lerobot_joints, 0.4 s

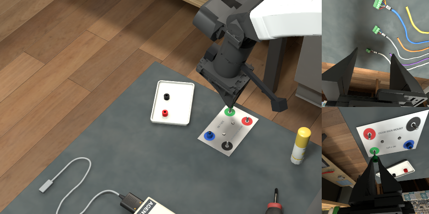R joints -6 0 122 42 89 -5, 339 -329 42, 27 -1 -96, 1 100 -1, 12. L joints 0 24 78 78 88 -1, 397 294 113, 1 -4 -100, 2 100 -4, 75. Camera -7 326 929, 40 -49 -78, -80 -60 -4
{"right_j1.pos": -5.8, "right_j2.pos": -0.3, "right_j3.pos": 122.5, "right_j4.pos": 42.4, "right_j5.pos": 88.9, "right_j6.pos": -5.2, "right_grip.pos": 15, "left_j1.pos": 0.0, "left_j2.pos": 23.7, "left_j3.pos": 77.7, "left_j4.pos": 77.9, "left_j5.pos": 87.6, "left_j6.pos": -0.9, "left_grip.pos": 100}

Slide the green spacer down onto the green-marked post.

{"right_j1.pos": -6.0, "right_j2.pos": -0.3, "right_j3.pos": 123.1, "right_j4.pos": 41.0, "right_j5.pos": 88.8, "right_j6.pos": -5.3, "right_grip.pos": 2, "left_j1.pos": 0.0, "left_j2.pos": 23.7, "left_j3.pos": 77.7, "left_j4.pos": 77.9, "left_j5.pos": 87.6, "left_j6.pos": -0.9, "left_grip.pos": 100}
